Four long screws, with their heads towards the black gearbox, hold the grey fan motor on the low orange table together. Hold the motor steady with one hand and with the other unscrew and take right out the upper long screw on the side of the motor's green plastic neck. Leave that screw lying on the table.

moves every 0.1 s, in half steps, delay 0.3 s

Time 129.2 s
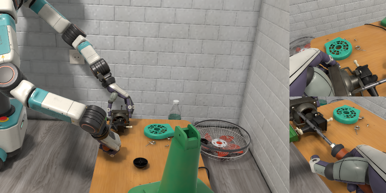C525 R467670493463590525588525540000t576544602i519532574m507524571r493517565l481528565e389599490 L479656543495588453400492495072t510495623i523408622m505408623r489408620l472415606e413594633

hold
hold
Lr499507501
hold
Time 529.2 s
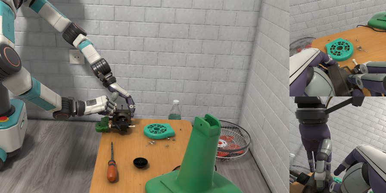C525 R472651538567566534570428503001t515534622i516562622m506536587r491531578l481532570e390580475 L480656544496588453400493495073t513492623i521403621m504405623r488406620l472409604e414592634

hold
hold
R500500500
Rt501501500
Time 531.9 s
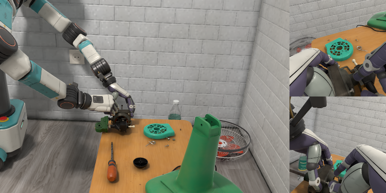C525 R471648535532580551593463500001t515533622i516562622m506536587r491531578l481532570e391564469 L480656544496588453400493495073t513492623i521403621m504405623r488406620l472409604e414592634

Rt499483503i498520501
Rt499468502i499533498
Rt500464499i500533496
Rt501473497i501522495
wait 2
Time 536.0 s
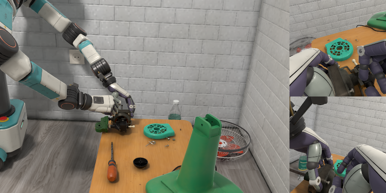C525 R471649536532580551593463500000t518536604i519560604m506536587r491532578l482532571e392565470 L480656544496588453400493495073t513492623i521403621m504405623r487406620l472409604e414592634

R500504500
R502504502
R502504504
R502504502
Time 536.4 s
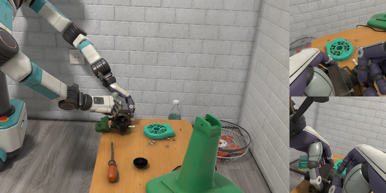C525 R471649536532580551593463500000t518536604i519560604m506536587r491532578l482532571e392566470 L480656544496588453400493495073t513492623i521403621m504405623r488406620l472409604e414592634

R500504502
R500504502
R502506502
R502508502
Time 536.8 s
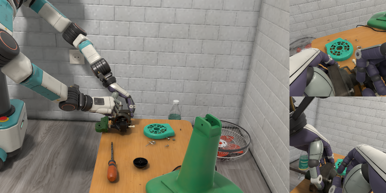C525 R472651536532580551593463500000t518536604i519560604m506536587r491532578l482532571e392567470 L480656544496588453400493495073t513492623i521403621m504405623r488406620l472409604e414592634

R502506504
R502508504
R504510504
R504510504
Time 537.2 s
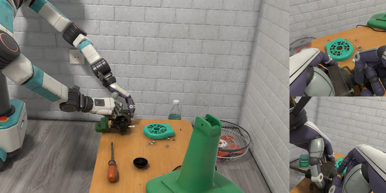C525 R472652537532580551593463500000t518536604i519560604m506536587r491532578l482532571e392569471 L480656544496588453400493495073t513492623i521403621m504405623r488406620l472409604e414592634

R502508504
R500504504
R500502502
hold
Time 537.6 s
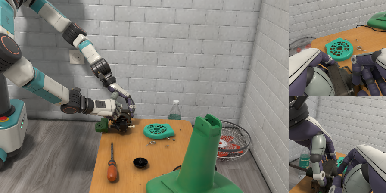C525 R473655538532580551593463501000t518536604i519560604m506536587r491532578l482532571e392571472 L480656544496588453400493495073t513492623i521403621m504405623r488406620l472409604e414592634

hold
R502502502
R502508504498500500500
R502508504
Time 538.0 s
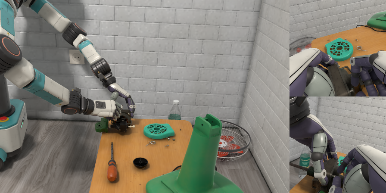C525 R473655538532580551593463500000t518536604i519560604m506536587r491532578l482532571e392572473 L480656544496588453400493495073t513492623i521403621m504405623r488406620l472409604e414592634

R500504504
R500502502
hold
hold
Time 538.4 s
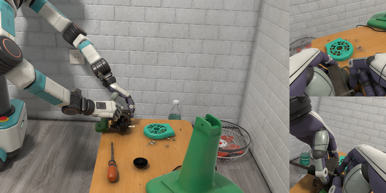C525 R473657539532580551593463501000t518536604i519560604m506536587r491532578l482532571e393573473 L480656544496588453400493495073t513492623i521403621m504405623r488406620l472409604e414592634

hold
Rt500503500i500497499
Rt500505500i501496499
Ri501496499
Ri500498500
Rt500501498i500497498m500500499
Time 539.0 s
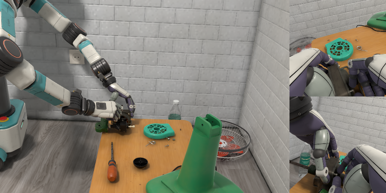C525 R473657539532580551593463501000t518536604i519559604m506536587r491532578l482532571e393574473 L480656544496588453400493495073t513492623i521403621m504405623r488406620l472409604e414592634

Rm500499498r500499497l501500499
Rt501502498i501496498m500499497r500499496l501500498
Rm500499497l501500497
Rt500502499r500499497
Rt500503498i500496498m500499498
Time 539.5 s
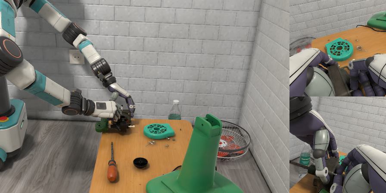C525 R473657539532580551593463501000t518540603i520555602m506535585r491531576l482532569e393574473 L480656544496588453400493495073t513492623i521403621m504405623r488405620l472409604e414592634

Rt500504498m500499498r500499498l501500499
Rt501505498i501495497m500499498r500500497
Ri501494497l501500499
Rt501506497m500500498
Rt501507496i502493496r500500498l501500499
R500500500498502494500t501508496i502492495m500500498
R500500500499502480500t501508495r500499498
R498502502501500472500t501509495i499491494r500499498l501500499
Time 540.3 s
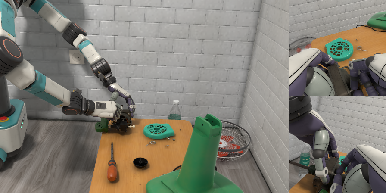C525 R473657539532580551593463501000t518540603i519555603m507534581r492530573l482532566e393573473 L480656544496588453400493495073t513492623i521403621m504405623r488405620l472409604e414592634

R498502502502500470500t502511493m500499499r500500498
R500502500502500470500
R500500500502500468500i501493496m500499499r500500498e501528516
R500500500501500476500t502510494i502492495m500500499l501500499
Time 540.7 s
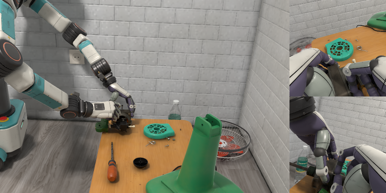C525 R473657539542576550587451500000t517541604i523553601m507534579r492530572l483531564e392577474 L480656544496588453400493495073t513492623i521403621m504404623r488405620l472409604e414592634

R500498500501500488500m500500498r500500497
Rt501507496i501495497m500500499r499500498
R502500500t501505497i501496498r499500499l500500501
Rm500500501r499500500
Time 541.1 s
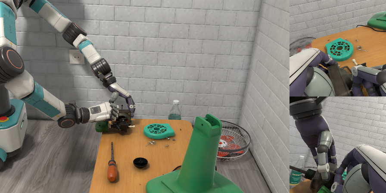C525 R474657539557564551575433500000t517542603i520551601m507533578r492530570l483531563e391583478 L480656544496588453400493495073t513492623i521403621m504405623r488405620l472409604e414592634

Rt501503498i500498499m500500502r500500501l501500502
R496498500m500501503r500500502l501500503
R490496497m500501503
R480494493t501504498
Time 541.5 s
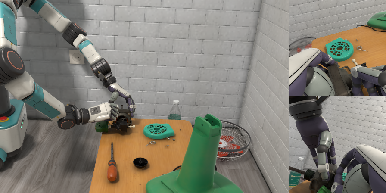C525 R474657539558563551574433499000t517542603i521551601m507533577r492530570l482531563e391583478 L480656544496588453400493495073t513492623i521403621m504405623r488405620l472409604e414592634

R471490488t501505498i500497499
R472488491t502506497i501496498m500500499r500500499
R486494495l501500500 Lt505455485r498505501
Rt502507496i501495497
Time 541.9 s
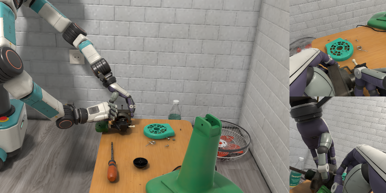C525 R472656538558564551574433500000t517541603i520552601m507534581r492530573l482531565e390582477 L480656544496588453400493495073t513492623i521403621m504405623r488405620l472409604e414592634

R500500500i501495496
Rt501506497i500496498m500499496r500499496l501500497
Rt501501499i500500499l501500496
Rl501500497
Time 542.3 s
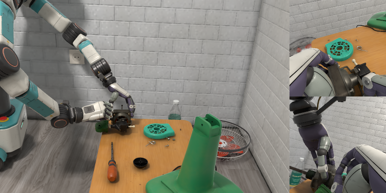C525 R468655537558564551574433499000t517542603i521551602m507534580r492530572l483531565e389579475 L480656544496588453400493495073t513492623i521403621m504405623r487405620l472409604e414592634

Rt501501499r499501498l501500500
Ri501500500m500500501l500500502
R500498500498496498500t500499500i500502501m500501503r500501502
R500498498494492496500t500496501i499506502m500502508r500501504l500500505
R502496498492486494500t500494501i499508502m499503508r500502505l500502508 Lt503455485r500504500
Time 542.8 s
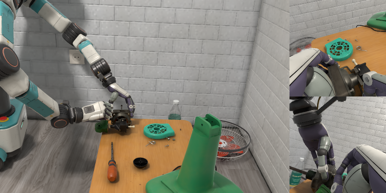C525 R468655537558564551574433499000t517541604i520552601m507533576r492529569l483531561e389579475 L479656544496588453400493496073t514492623i521403621m504405623r487405620l472409604e414593634

R502494498489480489500t500495500i499506502m499502507r499502504
R504492498485474485500r499501503l500502505
R506492498483468483500t500499500 Lr500506501
R506492498479462481500i499500500r500499501
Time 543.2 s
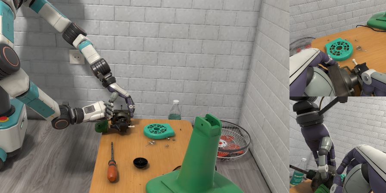C525 R468654537557564553572431506000t517538604i520558603m507535583r492531573l482531566e390579475 L479656544496588453400493496073t514492623i521403621m504405623r487405620l472409604e414593634

R506490498477458479500t500501500r500499501
R508492498475456477500
R508496500475454475500
R508498500475454475500
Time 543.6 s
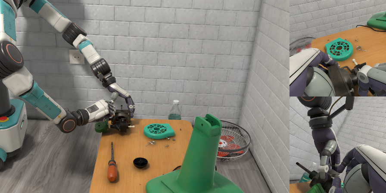C525 R469652537551564557555424536000t517535604i519560604m506536586r491532578l482532570e394576475 L479656544496588453400493495073t514492623i521403621m504405623r487406620l472409604e414593634

R508500500475454477500
R508504500475456477500
R508506502475458479500 Lt502455485r499504500
R508504502477462481500
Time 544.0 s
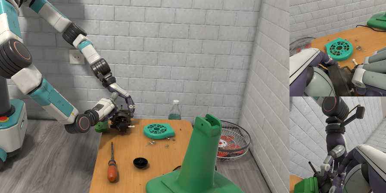C525 R471652537544566561527426561000t517536604i519560604m506536586r491531578l482532570e399576477 L479656544496588453400493495073t514492623i521403621m504405623r487406620l472409604e414593634

R506504502481466483500
R504504502485472485500 Lr500506501
R504504502489478489500
R502502502492486494500
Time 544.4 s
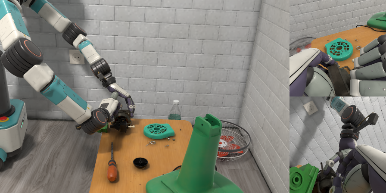C525 R472653537536571561493437577000t517536604i519560604m506536586r491531578l482532570e407576481 L479656544496588453400493495073t513492623i521403621m504405623r487406620l472409604e414593634

R502502500494492496500
hold
hold
hold
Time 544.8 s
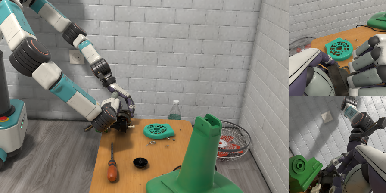C525 R473654537532573560474446580000t517536604i519560604m506536586r491531578l482532570e411576484 L479656544496588453400493495073t513492623i521403621m504405623r488406620l472409604e414593634

R500500504
R502504508
R502506508
R502506504e510500507
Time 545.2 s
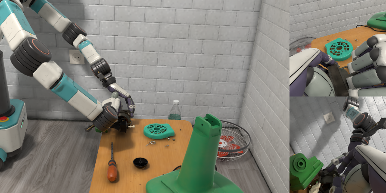C525 R473654537531574560472447580000t517536604i519560604m506536586r491531578l482532570e412576484 L479656544496588453400493495073t513492623i521403621m504405623r488406620l472409604e414593634

R502506502
R504508502t501499501
hold
hold
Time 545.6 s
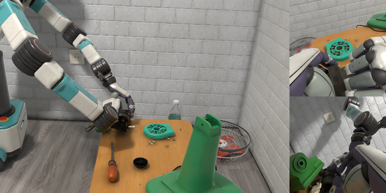C525 R474655538531574560472447580000t517537603i519560604m506536586r491531578l482532570e413576485 L480656544496588453400493495073t513492623i521403621m504405623r488406620l472409604e414592634

R500506504502498500500t501497502
hold
Rt501496502
R500504504
R498500502t501496502
R498494500502500500500t501496502
R498496498502510504500
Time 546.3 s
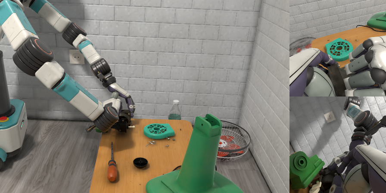C525 R474655538531574560472447580000t517538603i519560604m506536586r491531578l482532570e413576486 L480656544496588453400493495073t513492623i521403621m504405623r488406620l472409604e414592633

R496498496503520510500
R494500498505524514500
R498498500503526514500t500499500
R498500500503526512500t499502499
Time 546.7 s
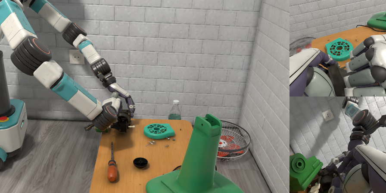C525 R474655538533574558478446581000t518535605i519560604m506536586r491531578l482532570e412575484 L480656544496588453400493495073t513492623i521403621m504405623r488406620l472409604e414593634

R498500498503522510500
R500502502502512506500
R502504504500504502500
R502506504
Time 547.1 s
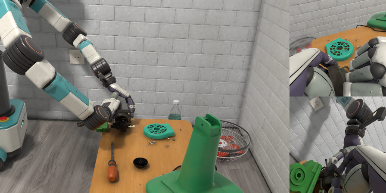C525 R473655538536577553501442582000t518535604i519560604m506536586r491531578l482533570e406573480 L480656544496588453400493495073t513492623i521403621m504405623r488406620l472409604e414592634

R502506500
hold
hold
hold
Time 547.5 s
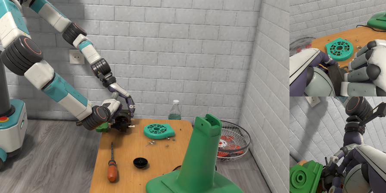C525 R474656538536577553503442582000t517535604i519560604m506536586r491531578l482533570e406574480 L480656544496588453400493495073t513492623i521403621m504405623r488406620l472409604e414592634

R500500502
R500502504
R500502502i500500501 Lr499505500
R500504500
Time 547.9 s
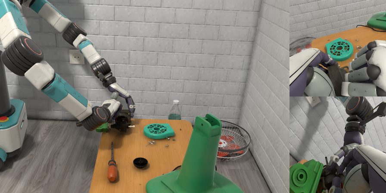C525 R474657538536577553503442582000t517535604i519560604m506536586r491531578l482533570e407574480 L480656544496588453400493495073t513492623i521403621m504405623r488406620l472409604e414592634

R500504498
R500504496 Lr499507501
R500504496
R500504494
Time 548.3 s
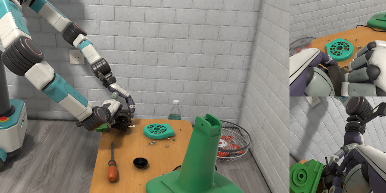C525 R474657538536577553503442582000t517536604i519560604m506536586r491531578l482533570e407575480 L480656544496588453400493495073t513492623i521403621m504404623r488405619l472409604e414592634

hold
Ri500498500
Ri500497499
hold
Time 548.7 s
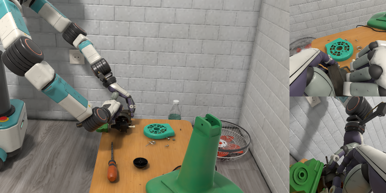C525 R474657537536577553503442582000t517536604i518562605m506536587r491531578l482533570e407575481 L480656544496588453400493495073t513492623i521403621m504405623r487406620l472409604e414592633

Ri500497499
R498504496i500496499
hold
R498504494
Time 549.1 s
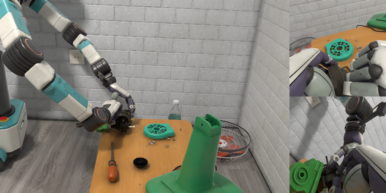C525 R474657537536577553503442582000t517536604i518561605m506536587r491531578l482533570e407575481 L480656544496588453400493495073t513492623i521403621m504405623r487406620l472409604e414592633

R498506492i501496498
Ri501495498
Ri500501499
Ri499503500
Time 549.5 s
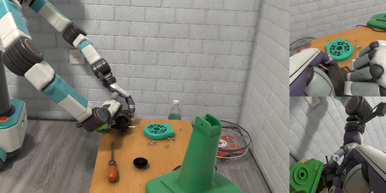C525 R474657536536577553503442582000t517536604i519560605m506536586r491531578l482533570e407575481 L480656544496588453400493495073t513492623i521403621m504405623r487406620l472409604e414592633

hold
hold
Rt501498501
Rt501497501
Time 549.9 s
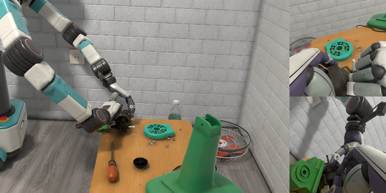C525 R474658536536577553503443582000t517537603i519560604m506536587r491531578l482533570e407575481 L480656544496588453400493495073t513492623i521403621m504405623r487406620l472409604e414592633

hold
hold
hold
Rt501497502
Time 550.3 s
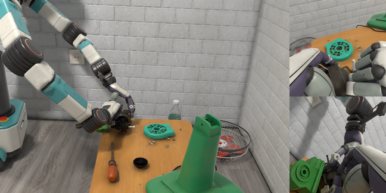C525 R474657536536577553503443582000t517537603i519560604m506536587r491531578l482533570e407575481 L480656544496588453400493495073t513492623i521403621m504405623r487406620l472409604e414592633

hold
Rt501496502
hold
hold
